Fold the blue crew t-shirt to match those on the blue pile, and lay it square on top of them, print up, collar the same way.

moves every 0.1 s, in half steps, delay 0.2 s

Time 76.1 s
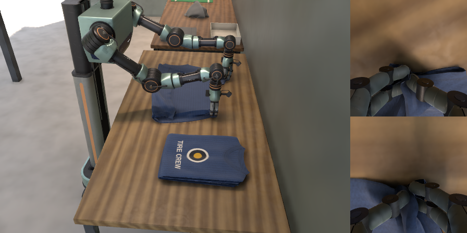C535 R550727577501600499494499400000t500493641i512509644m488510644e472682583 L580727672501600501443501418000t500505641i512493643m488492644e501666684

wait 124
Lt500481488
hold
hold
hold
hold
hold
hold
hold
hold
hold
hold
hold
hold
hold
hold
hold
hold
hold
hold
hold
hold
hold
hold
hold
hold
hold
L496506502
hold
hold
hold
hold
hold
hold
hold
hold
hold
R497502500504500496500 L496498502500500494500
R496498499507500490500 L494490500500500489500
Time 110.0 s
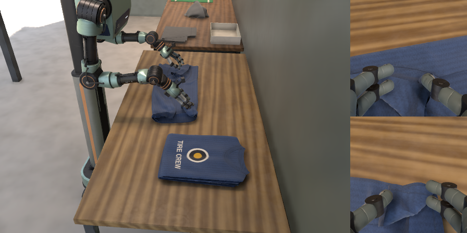C535 R519709575569572512513504401043t500470645i512530646m488530646e401677582 L509708677570569480469504405033t500525644i512474646m488474646e389667700

R530498495500508523500t500506499i500495499m500495499 L527502495495486526500t500494498i500506499m500506499
R525498497500508523500t500499500i500499500m500499500 L524502495496488527500t500497500i500505500m500504500
R520500497500508520500t500505499i500496499m500495499 L520502497499492524500t500494499i500505499m500504500
R515502495499506518500t500499501i500501500m500500501 L517506497503494520500t500502502i500499501m500499501
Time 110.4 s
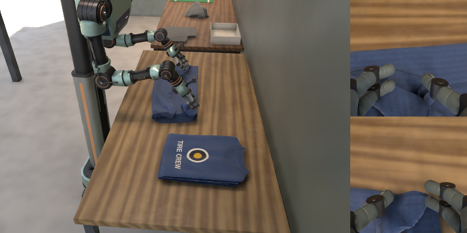C535 R526709574557582508505506400039t500472645i512528647m488529647e417678583 L515709676558580483479495402032t500524645i512475646m488476646e403674696

R514506497500504517500t500505499i500496499m500496499 L514508497505496518500t500498500i500502500m500502500
R514506497500506517500t500499501i500501501m500500501 L513512495503496520500t500492497i500507498m500507498
R513510495499506516500t500505499i500496500m500495499 L514514497503496520500t500498500i500503500m500503500
R510512498499506516500t500500501i500498501m500498500 L511516497505496518500t500495499i500504499m500504499
